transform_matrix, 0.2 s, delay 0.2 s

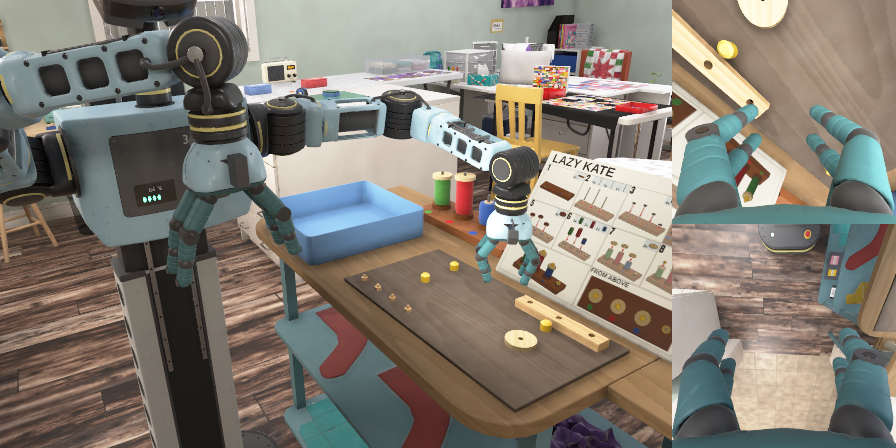R 508 -43 1154, 0 0 -100, 0 100 0, 112, tips 19 -66 131, 19 66 131, -19 66 131, -19 -66 131. L 403 543 902, -1 0 -100, -71 -71 0, 53, tips 18 34 131, 19 -35 131, -19 -34 131, -19 34 131. Base. Camera 1049 -229 1408, -80 48 -37, 53 85 -5
right matrix: -1.000 0.000 -0.001 0.508 0.000 1.000 -0.003 -0.043 0.001 -0.003 -1.000 1.154; gripper: 0.112; thumb: 0.019 -0.066 0.131; index: 0.019 0.066 0.131; middle: -0.019 0.066 0.131; ring: -0.019 -0.066 0.131
left matrix: 0.705 -0.709 -0.005 0.403 -0.709 -0.705 0.002 0.543 -0.005 0.002 -1.000 0.902; gripper: 0.053; thumb: 0.018 0.034 0.131; index: 0.019 -0.035 0.131; middle: -0.019 -0.034 0.131; ring: -0.019 0.034 0.131
base: 0.000 0.000 0.000

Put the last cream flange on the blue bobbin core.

right matrix: -1.000 0.000 -0.001 0.508 0.000 1.000 -0.001 -0.043 0.001 -0.001 -1.000 1.154
left matrix: 0.679 -0.734 0.002 0.493 -0.734 -0.679 0.002 0.483 0.000 -0.003 -1.000 0.879; thumb: 0.018 0.035 0.131; index: 0.019 -0.034 0.131; middle: -0.019 -0.035 0.131; ring: -0.019 0.035 0.131
